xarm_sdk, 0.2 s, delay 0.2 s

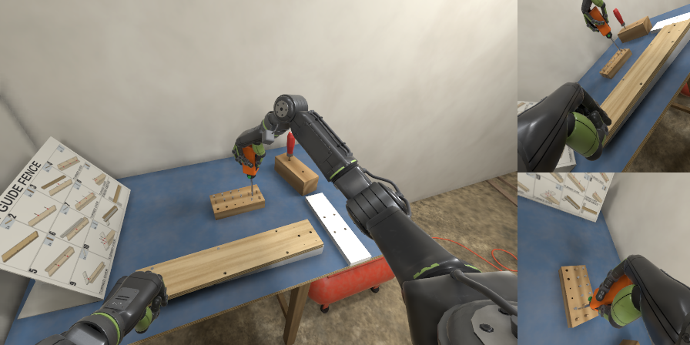R 629 -279 1009, 3 -1 -100, 76 65 2, 16, tips 3 28 122, 20 39 115, 5 78 128, -11 79 122, -31 70 109. L 380 35 938, 20 -16 -97, -79 55 -26, 0, tips 21 -44 80, 17 -48 124, 6 -44 75, -10 -40 66, -22 -38 59. Base. Camera 100 -40 1447, 69 -35 -63, -45 -89 0
right.set_servo_cartesian([629.4, -279.5, 1008.7, 178.7, 1.6, 130.6])
right.set_gripper_position(139)
right.move_thumb(3.2, 27.9, 122.3)
right.move_index(19.9, 39.4, 114.9)
right.move_middle(4.6, 77.7, 127.6)
right.move_ring(-11.3, 79.3, 121.5)
right.move_little(-31.0, 70.0, 109.2)
left.set_servo_cartesian([380.0, 34.9, 937.6, -164.8, -1.0, -125.3])
left.set_gripper_position(0)
left.move_thumb(20.6, -44.1, 80.5)
left.move_index(17.2, -47.8, 124.5)
left.move_middle(6.1, -43.6, 74.7)
left.move_ring(-9.8, -40.2, 66.4)
left.move_little(-22.3, -38.5, 59.4)
base.move(0.0, 0.0, 0.0)

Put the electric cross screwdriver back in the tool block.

right.set_servo_cartesian([627.3, -276.2, 1000.9, 178.7, 1.7, 130.5])
right.set_gripper_position(5)
right.move_thumb(14.6, 78.8, 92.2)
right.move_index(19.9, 40.4, 115.9)
right.move_middle(4.9, 44.4, 113.6)
right.move_ring(-11.5, 68.5, 119.5)
right.move_little(-22.6, 69.7, 109.0)
left.set_servo_cartesian([380.0, 34.8, 937.6, -164.8, -1.0, -125.3])
left.move_thumb(20.5, -44.2, 80.5)
left.move_index(16.7, -47.7, 124.4)
left.move_middle(6.1, -43.0, 74.9)
left.move_ring(-9.9, -40.3, 66.7)
left.move_little(-21.8, -38.4, 60.1)
